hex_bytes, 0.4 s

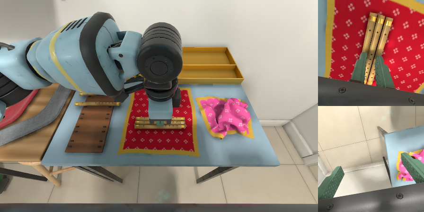R 364 197 92, 0 100 0, -100 0 0, 110. L 3 333 193, 0 100 0, 0 0 100, 17. Base. Head 0 54. Camera 364, 0 81 58, 100 0 0

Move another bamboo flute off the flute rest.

80080080080080080000083280D70C800800800D77800800800800800
